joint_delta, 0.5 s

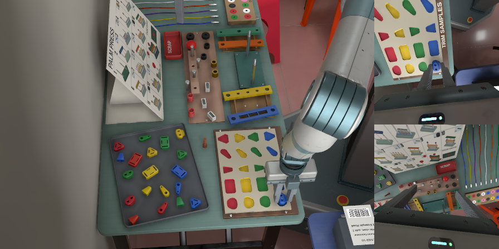R joints 90 4 -100 83 -89 80 -101, 596 85 977, 0 0 -100, 0 -100 0, 128. L joints -28 100 -52 124 20 -27 10, 152 548 756, 0 0 -100, -93 -38 0, 26. Torso joints 784. Camera 170 1289 2029, 21 -57 -80, -95 -32 -2

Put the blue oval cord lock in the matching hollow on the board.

L496491507492507499490496
